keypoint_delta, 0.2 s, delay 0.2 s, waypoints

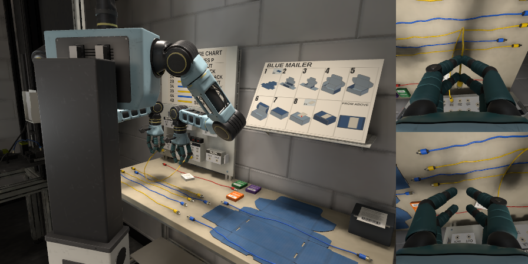R -69 366 1088, 4 100 3, -67 0 74, 15, tips 19 -16 131, 19 15 131, -19 16 131, -19 -15 131. L -210 354 1204, -1 100 1, -71 -2 71, 0, tips 19 5 131, 19 -5 132, -19 -9 131, -19 3 127. Base. Camera 520, 0 21 98, 100 -2 0

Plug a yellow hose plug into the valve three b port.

R504500499496500502502500495t500500500i500499500m500501500r500499500 L504499498497501504503501498t500483491i500526484m500520489r500485492 B492370334
